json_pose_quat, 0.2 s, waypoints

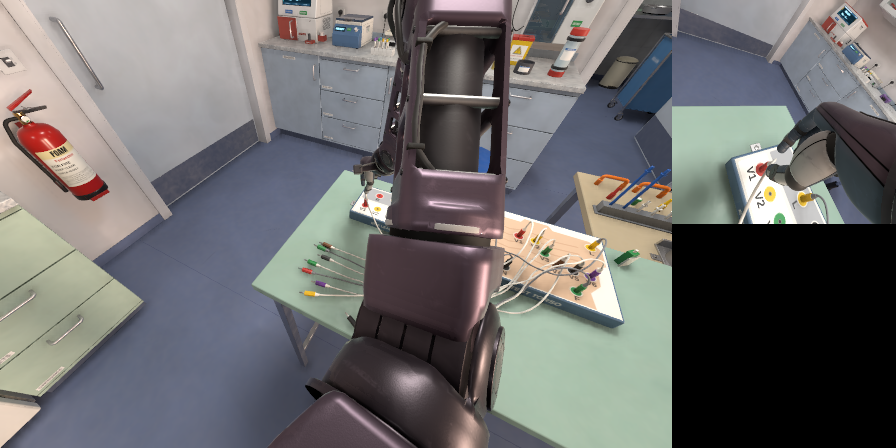R 319 -551 987, 8 1 -100, 72 -70 5, 8, tips 12 25 104, 13 54 105, 5 37 62, -8 34 55, -17 33 50. Base. Head -56 48. Camera 93 -69 1413, 37 -56 -74, -83 -55 0
{"arm": {"position": [0.319, -0.551, 0.987], "rotation": [0.012, 0.920, 0.389, 0.038], "gripper": 0.008, "thumb": [0.012, 0.025, 0.104], "index": [0.013, 0.054, 0.105], "middle": [0.005, 0.037, 0.062], "ring": [-0.008, 0.034, 0.055], "little": [-0.017, 0.033, 0.050]}, "base": [0.000, 0.000, 0.000], "head": [-0.986, 0.830]}

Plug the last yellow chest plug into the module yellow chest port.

{"arm": {"position": [0.316, -0.518, 0.985], "rotation": [0.037, 0.854, 0.519, 0.014], "middle": [0.005, 0.036, 0.062]}}
